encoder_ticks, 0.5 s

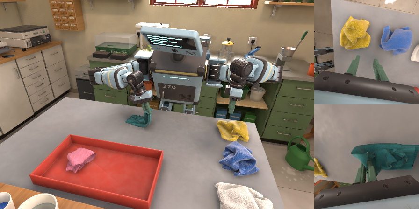R joints 123 46 -77 121 97 -80 77, 451 -116 884, 6 35 -93, -2 -93 -36, 7. L joints 152 57 -94 104 -70 105 -45, 482 311 994, -1 0 -100, 100 -7 -1, 40. Torso joints 286. Base. Camera 1348 124 1476, -85 -18 -50, -22 98 2
3442,2577,1176,3430,3152,1140,2926,7,3776,2693,981,3229,1246,3245,1534,40,286,0,0,2048

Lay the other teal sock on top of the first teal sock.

3331,2778,1246,3493,3230,1325,2797,5,3778,2693,982,3228,1247,3247,1535,40,284,0,0,2048
